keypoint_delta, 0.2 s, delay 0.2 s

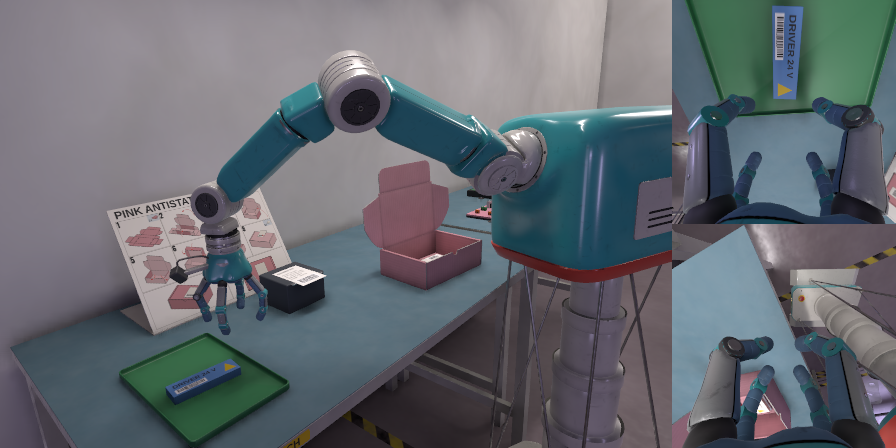R 565 336 1239, -8 100 -4, -37 -7 -93, 35, tips 0 -24 123, 25 0 123, 0 24 123, -25 0 123. L -206 367 740, 1 100 0, -100 1 5, 81, tips 0 47 123, 48 0 123, 0 -47 123, -47 0 123. Base. Camera 1282, -1 27 96, 100 5 0

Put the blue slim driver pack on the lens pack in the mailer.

R500500500498500496502500504t500500500i500500500m500500500r500500500 L442545446504499497495501498t500500500i500500500m500500500r500500500 B500500500
